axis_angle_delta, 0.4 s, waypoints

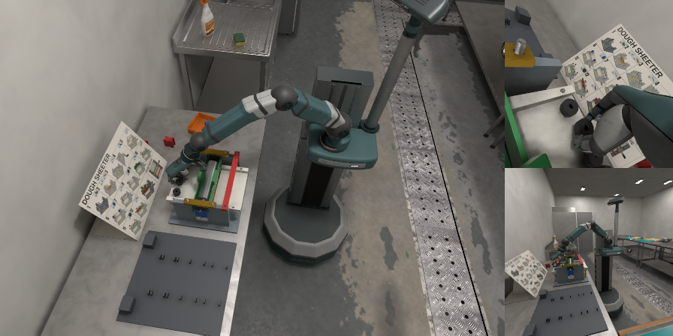R 356 -639 130, -1 -1 -100, 42 -91 0, 13, tips 15 26 124, 16 65 125, 6 44 71. Base. Camera 1099 -242 1305, -59 -7 -80, -14 99 2

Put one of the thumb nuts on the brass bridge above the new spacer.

position: 2.5 3.4 5.0; rotation: -0.06 -0.14 0.99 0.3; gripper: 0.0; thumb: 0.1 1.6 -0.4; index: 0.2 -1.5 -0.5; middle: 0.0 0.0 -0.4
base: 0.0 0.0 0.0
